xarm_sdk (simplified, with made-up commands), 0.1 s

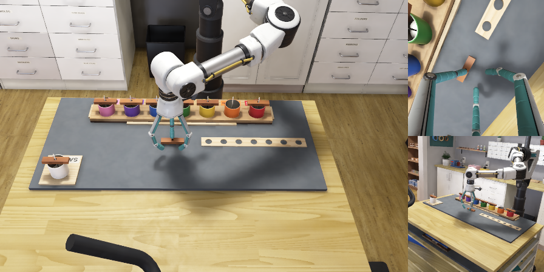R 48 -686 908, 0 0 -100, 27 -96 0, 53, tips 0 -33 200, 28 17 199, -28 17 199. Base. Camera 334 -1473 1818, -15 67 -72, 97 26 3
arm.set_servo_cartesian([47.6, -686.5, 908.2, -180.0, -0.1, 15.6])
arm.set_gripper_position(256)
arm.move_thumb(0.0, -32.5, 199.6)
arm.move_index(28.4, 16.5, 199.4)
arm.move_middle(-28.3, 16.7, 199.3)
base.move(0.0, 0.0, 0.0)

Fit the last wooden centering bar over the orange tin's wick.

arm.set_servo_cartesian([44.3, -671.8, 921.8, -180.0, -0.1, 15.7])
arm.set_gripper_position(212)
arm.move_thumb(0.0, -28.3, 199.6)
arm.move_index(24.7, 13.9, 199.4)
arm.move_middle(-24.7, 13.9, 199.3)
base.move(0.1, 0.0, 0.0)
